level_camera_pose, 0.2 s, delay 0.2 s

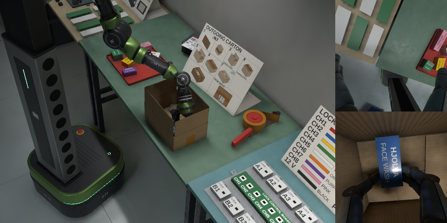R 75 1468 1430, -18 98 -11, -51 0 86, 39, tips 0 -28 145, 12 28 146, -12 28 146. L -418 1315 2223, 24 97 7, 75 -14 -65, 126, tips 0 103 127, 12 -102 129, -12 -103 129. Base. Camera 1513, 1 69 72, 100 -1 0
R519867607482598489449500586039t500500500i500500500m500500500 L396829806524597507575486435126t500500500i500500500m500500500 B500500500

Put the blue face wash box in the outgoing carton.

R519867607482598489449500586042t500498500i500502500m500502500
